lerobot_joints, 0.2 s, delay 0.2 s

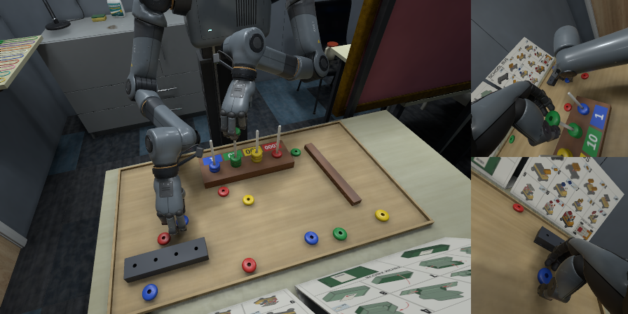R joints 9 26 -18 96 7 -65 36, 596 -288 28, 0 0 -100, 98 -19 0, 38, tips 17 20 124, 26 73 125, 6 74 125, -13 40 67. L joints 32 14 -54 119 13 -92 38, 457 -91 185, 1 2 -100, -84 55 0, 29, tips 17 -23 123, 25 -68 125, 6 -67 125, -14 -43 56. Torso joints 704. Base. Camera 979 -208 631, -68 15 -72, 26 96 -4
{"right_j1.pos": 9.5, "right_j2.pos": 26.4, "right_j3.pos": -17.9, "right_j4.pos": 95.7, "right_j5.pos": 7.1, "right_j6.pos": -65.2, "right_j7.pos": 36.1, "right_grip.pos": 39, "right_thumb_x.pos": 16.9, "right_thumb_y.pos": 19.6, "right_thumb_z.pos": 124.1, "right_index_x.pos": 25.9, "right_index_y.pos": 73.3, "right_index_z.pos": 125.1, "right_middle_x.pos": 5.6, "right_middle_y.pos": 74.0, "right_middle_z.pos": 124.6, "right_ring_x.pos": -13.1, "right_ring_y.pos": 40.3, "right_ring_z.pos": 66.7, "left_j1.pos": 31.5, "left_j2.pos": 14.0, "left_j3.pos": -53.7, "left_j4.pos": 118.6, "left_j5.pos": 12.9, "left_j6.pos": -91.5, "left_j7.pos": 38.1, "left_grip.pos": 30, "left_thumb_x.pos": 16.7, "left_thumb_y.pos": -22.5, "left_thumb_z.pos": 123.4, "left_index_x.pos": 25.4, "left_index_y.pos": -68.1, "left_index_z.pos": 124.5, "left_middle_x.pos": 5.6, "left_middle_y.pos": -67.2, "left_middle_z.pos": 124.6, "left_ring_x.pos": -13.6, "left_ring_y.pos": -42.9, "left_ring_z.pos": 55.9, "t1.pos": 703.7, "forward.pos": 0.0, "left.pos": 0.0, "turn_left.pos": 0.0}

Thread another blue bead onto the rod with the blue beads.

{"right_j1.pos": 9.3, "right_j2.pos": 26.1, "right_j3.pos": -18.1, "right_j4.pos": 94.8, "right_j5.pos": 6.6, "right_j6.pos": -64.0, "right_j7.pos": 36.3, "right_grip.pos": 16, "right_thumb_x.pos": 16.9, "right_thumb_y.pos": 24.6, "right_thumb_z.pos": 123.6, "right_index_x.pos": 25.1, "right_index_y.pos": 66.1, "right_index_z.pos": 124.7, "right_middle_x.pos": 5.6, "right_middle_y.pos": 66.0, "right_middle_z.pos": 124.6, "right_ring_x.pos": -13.3, "right_ring_y.pos": 40.3, "right_ring_z.pos": 66.8, "left_j1.pos": 28.2, "left_j2.pos": 15.5, "left_j3.pos": -56.5, "left_j4.pos": 115.5, "left_j5.pos": 10.0, "left_j6.pos": -85.1, "left_j7.pos": 38.4, "left_grip.pos": 15, "left_thumb_x.pos": 17.9, "left_thumb_y.pos": -34.9, "left_thumb_z.pos": 121.4, "left_index_x.pos": 25.5, "left_index_y.pos": -63.7, "left_index_z.pos": 123.4, "left_middle_x.pos": 5.6, "left_middle_y.pos": -60.4, "left_middle_z.pos": 122.1, "left_ring_x.pos": -13.5, "left_ring_y.pos": -43.0, "left_ring_z.pos": 55.8, "t1.pos": 703.7, "forward.pos": -0.1, "left.pos": 0.0, "turn_left.pos": 0.0}
